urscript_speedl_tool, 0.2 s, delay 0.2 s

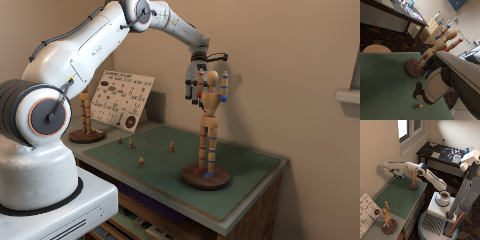R 101 244 933, -1 100 -3, 6 -3 -100, 11, tips 24 44 155, 25 91 157, 9 61 105, -14 57 94, -30 55 85. Base. Camera 435, 1 29 96, 100 -4 0

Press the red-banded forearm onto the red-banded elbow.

speedl(in_tool([-0.169, -0.047, 0.154, 0.02, 0.02, -0.03]), a=5)
rq_move(234)
set_thumb([0.000, 0.000, 0.000])
set_index([0.000, 0.000, 0.000])
set_middle([0.000, 0.000, 0.000])
set_ring([0.000, 0.000, 0.000])
set_little([0.000, 0.000, 0.000])
set_base([0.000, 0.000, 0.00])
